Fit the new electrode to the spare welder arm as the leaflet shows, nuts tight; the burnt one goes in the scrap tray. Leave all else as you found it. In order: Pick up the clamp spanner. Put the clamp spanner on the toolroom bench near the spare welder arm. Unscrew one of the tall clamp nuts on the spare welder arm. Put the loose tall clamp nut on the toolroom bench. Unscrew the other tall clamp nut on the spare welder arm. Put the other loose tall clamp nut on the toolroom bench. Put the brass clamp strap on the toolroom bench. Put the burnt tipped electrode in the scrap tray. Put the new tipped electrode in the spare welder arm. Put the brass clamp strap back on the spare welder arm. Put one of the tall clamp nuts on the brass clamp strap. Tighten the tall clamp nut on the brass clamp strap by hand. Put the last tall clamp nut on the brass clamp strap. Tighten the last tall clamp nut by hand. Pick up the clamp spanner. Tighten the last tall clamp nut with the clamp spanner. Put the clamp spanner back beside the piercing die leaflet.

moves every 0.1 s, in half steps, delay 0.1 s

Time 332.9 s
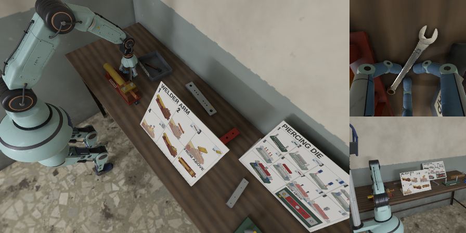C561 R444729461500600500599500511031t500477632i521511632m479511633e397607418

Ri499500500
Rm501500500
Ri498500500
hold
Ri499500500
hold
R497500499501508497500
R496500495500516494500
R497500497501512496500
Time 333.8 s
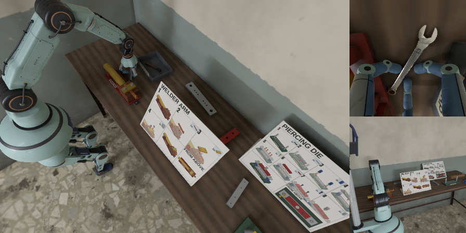C561 R444729461501600500600499506030t500477632i520512632m480512632e397607418

hold
R502498499500502500500
hold
R500500500
hold
R500504500
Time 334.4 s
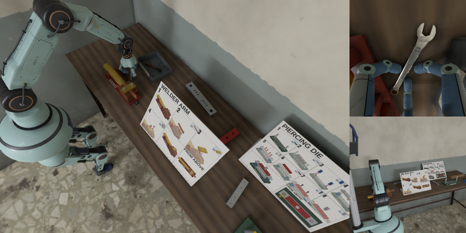C561 R444729461502600500600498502030t500477632i520512632m480512632e396606418

R500506500
R500506500
R500506500
R500510500
R500500500t500500501
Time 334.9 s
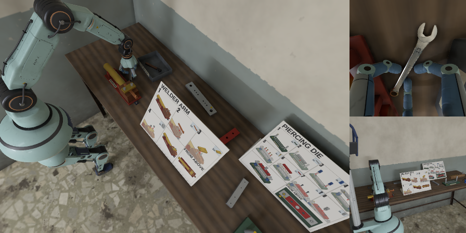C561 R444730461502600501600498502030t500477632i520512632m480512632e397606418

hold
hold
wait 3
Rt500503500i497498500m503498500
Rt500505500i496497500m504497500
R500502500
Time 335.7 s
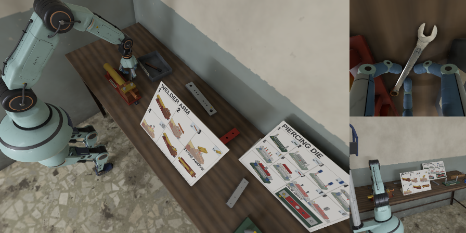C561 R443729461502600500600498502025t500480632i518510632m482511633e396606418

Rt500504500i496498500m504497500
R500502500t500500501i496498500m504498500
Rt500498500i496498500m504497500
Ri496498500m504497500
Ri496497500m504497500
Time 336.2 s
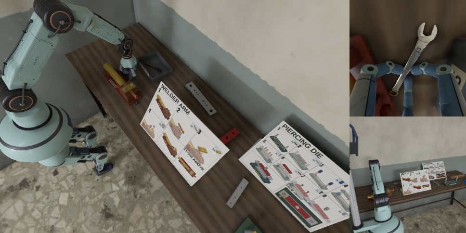C561 R444729461502600500600498502017t500481632i512507632m487508633e397606418

Ri496497500m504497500
Ri496497500m504497500
Ri501500500m504497500
Rm504497500
Ri502501500m504497500
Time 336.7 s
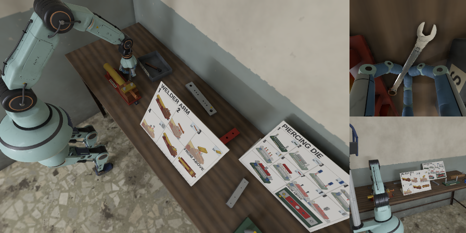C561 R444729461502600500600498502012t500480632i510506633m492506633e397606418

Rm504497500
Rt500502500i498499499m501498499
Rt500505498i495497497m503497496
hold
Ri496498498m503496497
hold
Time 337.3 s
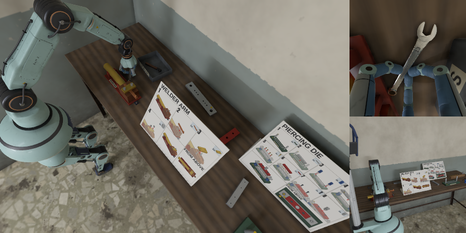C561 R443729461502600500600498502008t500481632i508505632m494505632e396606418

Rt500504499
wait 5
R500478500500498500500
R502450499499494503500
R500424500499484503500
R500410500501470502500
R502400499499454503500
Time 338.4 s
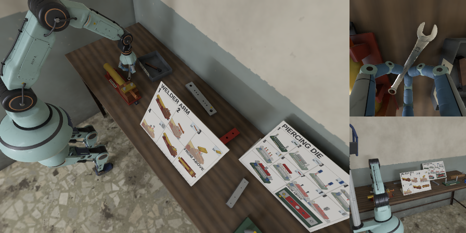C561 R443717461501600500599499511008t500481633i508505632m494505632e392599414

R503400495499440503500
R507414483499422504500
R511434469497410505500
R516462459497402503500
R516486453498402501500
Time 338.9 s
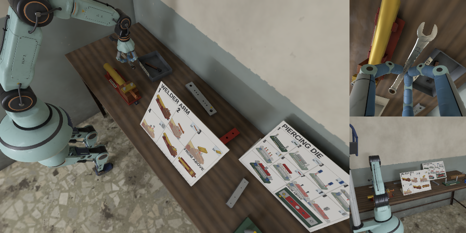C561 R445695456499600499570501572008t500481633i508505632m494505632e387591406

R516498448498402501500
R518498448496402501500
R518500446496400501500
R518500448498402501500
R516500448497404499500
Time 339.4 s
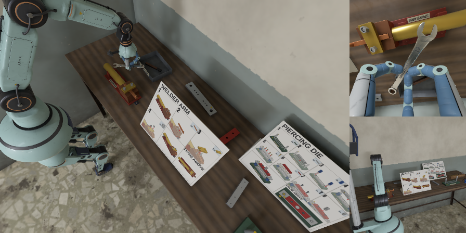C561 R450694442501600497485503599008t500481633i508505632m494505632e387589400

R515502451497406499500
R510516461497420499500
R507526477497442499500
R503520491497468499500
R501506497
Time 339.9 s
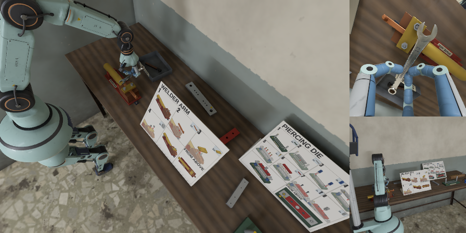C561 R453698432504600497425505566008t500481633i508505632m494505632e387588398

hold
hold
hold
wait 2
R514504516493500492500
R528508535486500484500
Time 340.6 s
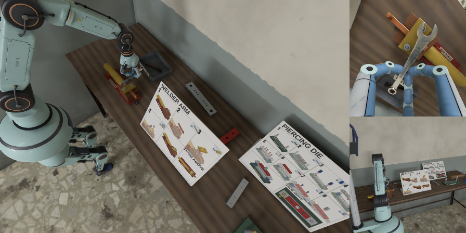C561 R454698432505600496424507564008t500481633i508505632m494505632e387588398

R542512549489498487500
R547514554
R540522544
R526526527
R511524507
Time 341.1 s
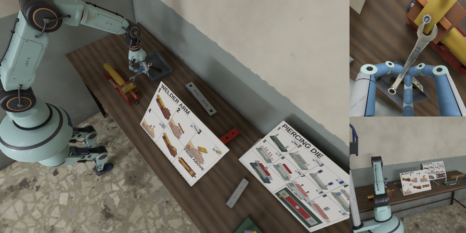C561 R465704444512599490424516563008t500481633i508505632m494505632e395598407

R500518494
R497512491
hold
hold
hold
R499498498
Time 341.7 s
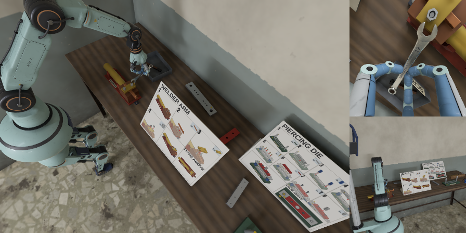C561 R465706443513599490424516563008t500481633i508505632m494505632e396598407

R501498496500498500500
R500500494
R498500494
R499500496
R499500496
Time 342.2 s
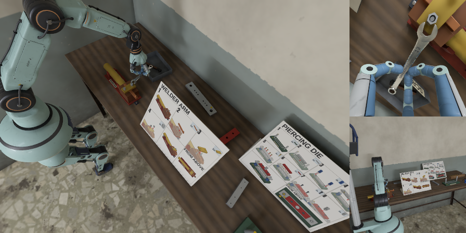C561 R465706442513599490424516562008t500481633i508505632m494505632e396598407

R499500496
R498498494
R498498494t500506497i495497497m505496497
R500500500
hold
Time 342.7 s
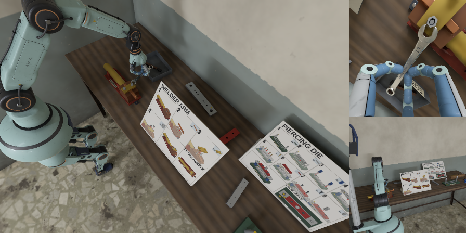C561 R464706441513599490424516562007t500481633i508505632m494504632e395597406

hold
hold
hold
hold
hold
